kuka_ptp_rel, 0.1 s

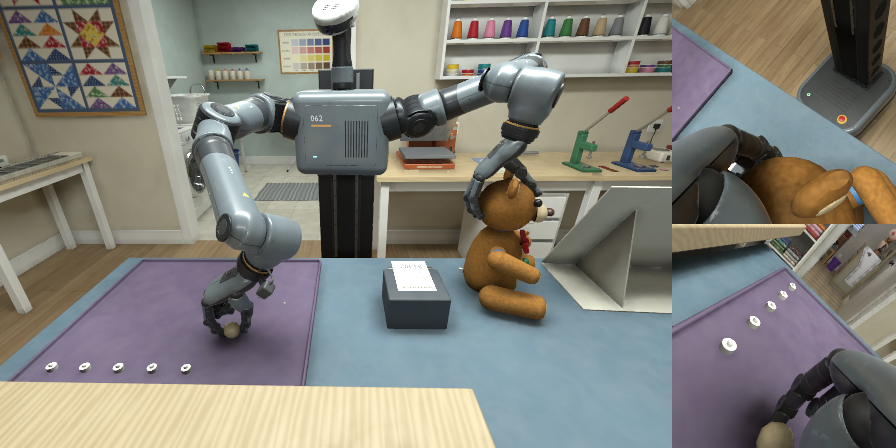R joints 89 30 -104 51 -98 91 -58, 634 -165 25, -7 -1 -100, 10 -99 0, 14, tips 16 24 123, 25 64 124, 6 45 64, -13 42 57. L joints -31 113 39 118 124 -84 -70, 413 379 218, 5 43 -90, 18 89 43, 96, tips 16 14 121, 29 -104 123, 6 -107 124, -17 -98 121. Torso joints 626. Base. Camera 1102 101 469, -90 -11 -42, -11 99 -2

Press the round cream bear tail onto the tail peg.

R: PTP_REL {A1 -2.10, A2 0.44, A3 4.60, A4 0.28, A5 -4.20, A6 1.89, A7 -0.43}
R: GRIP(0.5)
L: PTP_REL {A1 -0.06, A2 0.04, A3 0.13, A4 -0.03, A5 0.05, A6 -0.05, A7 0.03}
L: GRIP(88.1)
